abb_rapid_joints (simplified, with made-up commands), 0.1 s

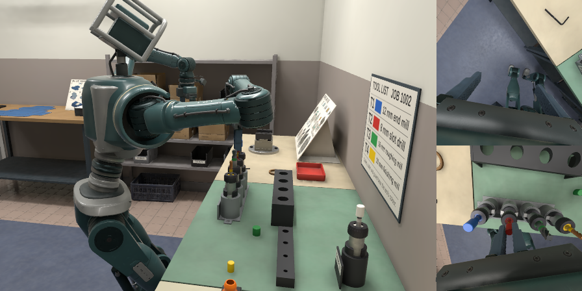R joints 103 50 -90 122 -77 94 89, 366 -175 186, 0 0 -100, -28 -96 0, 13. L joints -27 127 41 126 122 -78 54, 341 239 231, 0 0 -100, 0 -100 0, 110. Torso joints 395. Base. Camera -183 -1179 512, 41 87 -27, 90 -43 0
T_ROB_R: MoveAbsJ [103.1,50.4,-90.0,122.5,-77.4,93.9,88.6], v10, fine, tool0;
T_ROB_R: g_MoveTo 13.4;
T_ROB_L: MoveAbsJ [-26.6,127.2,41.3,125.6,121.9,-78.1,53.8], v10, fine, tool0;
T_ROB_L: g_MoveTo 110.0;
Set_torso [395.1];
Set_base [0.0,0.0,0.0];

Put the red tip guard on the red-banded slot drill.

T_ROB_R: MoveAbsJ [102.4,50.4,-90.4,122.8,-78.2,93.3,88.7], v40, fine, tool0;
T_ROB_R: g_MoveTo 0.5;
Set_base [0.1,0.0,0.0];
